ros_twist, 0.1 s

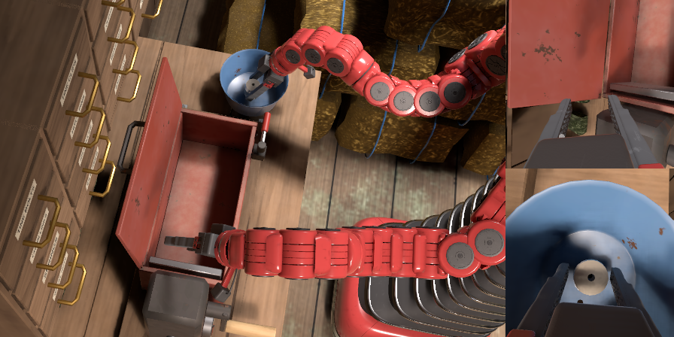R 667 -203 37, 42 0 -91, 1 -100 0, 51. L 736 358 328, 65 -20 -74, -76 -17 -63, 44. Camera 634 821 1666, 0 -44 -90, -98 -17 9

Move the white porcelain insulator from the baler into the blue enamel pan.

right_twist: {linear: {x: 0.000, y: 0.000, z: 0.000}, angular: {x: 0.00, y: 0.00, z: 0.00}}
right_gripper: {position: 0.080}
left_twist: {linear: {x: 0.001, y: 0.004, z: -0.007}, angular: {x: -0.01, y: -0.04, z: -0.01}}
left_gripper: {position: 0.080}
